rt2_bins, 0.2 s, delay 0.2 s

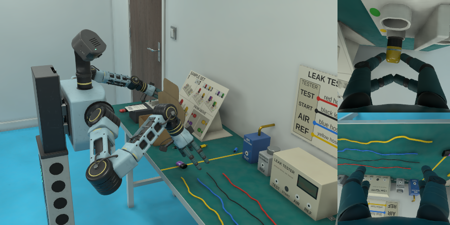R 363 -421 169, 51 -9 -86, 3 100 -9, 112, tips 19 -66 131, 19 66 131, -19 66 131, -19 -66 131. L 639 529 80, 88 -10 -47, 6 99 -10, 26, tips 19 20 131, 19 -23 135, -19 -7 108, -19 7 108. Base. Camera -232 -1526 831, 38 85 -36, 92 -40 1

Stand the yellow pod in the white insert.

0 128 128 128 128 128 128 0 128 128 128 128 128 128 128 128 128 128 128 128 128 129 125 128 128 128 229 128 128 128 128 128 128 128 128 128 128 128 128 128 128 128
